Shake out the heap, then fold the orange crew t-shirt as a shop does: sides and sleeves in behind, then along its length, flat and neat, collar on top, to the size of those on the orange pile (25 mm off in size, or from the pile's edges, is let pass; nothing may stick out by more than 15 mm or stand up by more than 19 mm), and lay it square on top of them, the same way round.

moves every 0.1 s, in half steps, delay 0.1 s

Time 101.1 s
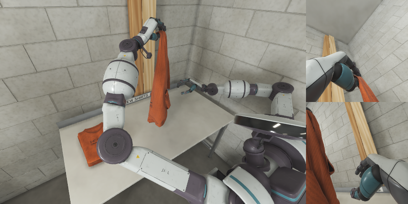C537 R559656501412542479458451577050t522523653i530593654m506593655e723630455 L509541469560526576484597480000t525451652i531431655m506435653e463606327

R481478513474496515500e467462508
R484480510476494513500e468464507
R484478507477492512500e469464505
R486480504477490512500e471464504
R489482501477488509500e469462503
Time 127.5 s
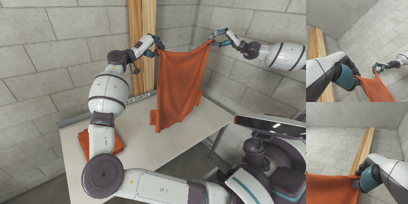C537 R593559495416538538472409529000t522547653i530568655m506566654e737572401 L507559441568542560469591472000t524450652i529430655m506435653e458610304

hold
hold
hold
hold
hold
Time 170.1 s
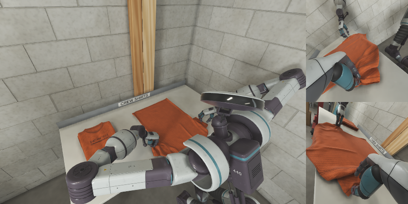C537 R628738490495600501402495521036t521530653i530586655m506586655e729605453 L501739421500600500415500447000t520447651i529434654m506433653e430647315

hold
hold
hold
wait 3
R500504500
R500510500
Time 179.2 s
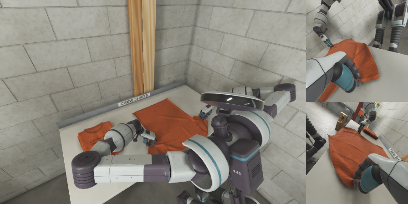C537 R631742502500600500404500473000t522552651i531568654m506566653e736634458 L495743425500600500401500483009t521455652i530427654m506424654e428648329

hold
Lt500501500m500499500
hold
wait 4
L499478502
L497456500t500501500i500499500m500499500
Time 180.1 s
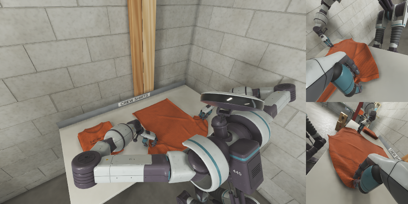C537 R631742502500600500404500473000t522552651i531568654m506566653e736634458 L495743425500600500401500483032t521468653i530416655m506415655e428648329

R500500500 L495438503
L495436506500498500500t500501500i500499500m500499500
L496442517500492497500t500501500i500499500
L498454527500486497500t500502500i500499500m500499500
L501460543500484497500i500499500e500478521
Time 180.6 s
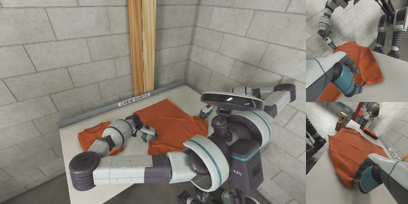C537 R631742502500600500404500473000t522552651i531568654m506566653e736634458 L494729426500600500402500481035t521469653i530414655m505414655e429645325

L507464556503484497500i500499500m500499500
L513464571503484497500i500499500m500499500
L515468581503484497500t500501500i500499500m500498500
L519468592503484497500i500499500
L521472599503484497500t500501500i500499500
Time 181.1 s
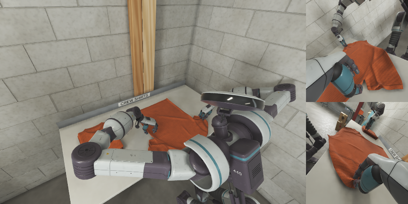C537 R631742502500600500404500473000t522552651i531568654m506566653e736635458 L496719442503600501406503467038t521471653i530413655m505413655e429640336

L524476604503484497500t500501500i500499500e509474589
L527478607503484497500t500502500i500499500m500499500e513476595
L527480610503482497500i500499500
L529482611503482497500i500499500
L530490607503484497500t501501500i500499500m500499500
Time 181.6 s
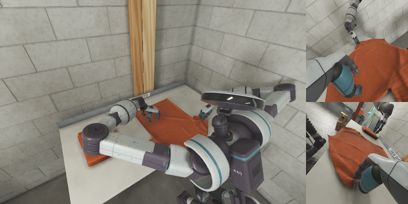C537 R631742503500600500404500473000t522552651i531568654m506566653e736634458 L503713469505600502412506453041t521473653i530411655m505411655e432634359

L528490606504484498500t501501500i500499500
R500500500 L528494600504484498500t500502500i500499500m500499500
L528496594504484498500t500501500i500499500
L527500589504486498500
L527502586503488500500
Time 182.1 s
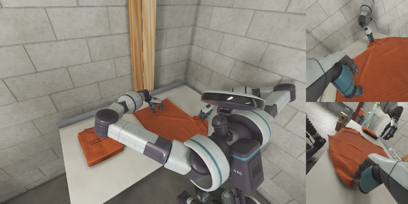C537 R631742502500600500404500473000t522552651i531568654m506566653e736635458 L511711496507600504419508441044t521474653i530410655m505410655e439632382

L528504584503490500500
L528506584503490500500
L528508584503490500500
L530510586503490503500
L531510584503490503500
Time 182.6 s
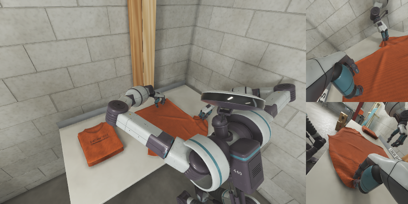C537 R631742502500600500404500473000t522552651i531568654m506566653e736635458 L519711518508600505426509434044t521474653i530410655m505410655e449632401

L531512584503490500500
L531516584503490500500
L533520585503490500500
L533520585502490501500
L534522584502490501500
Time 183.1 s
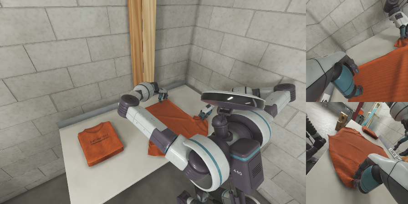C537 R631742502500600500404500473000t522552651i531568654m506566653e736635458 L528715540507600506432510428044t521474653i530410655m505410655e463635419

L537524584502490501500
L537526584504488501500
L537530584504488501500
L535532582503490500500
L535532577502492501500
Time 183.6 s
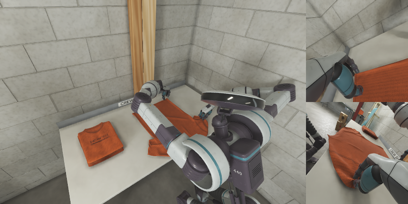C537 R631742502500600500404500473000t522552651i531568654m506566653e736635458 L538721561507600507439510422044t521474653i530410655m505410655e482642435

L531532568503492503500
L526526556503492503500e565546537
L518520541e549546523
L507514522502496501500e527530512
hold
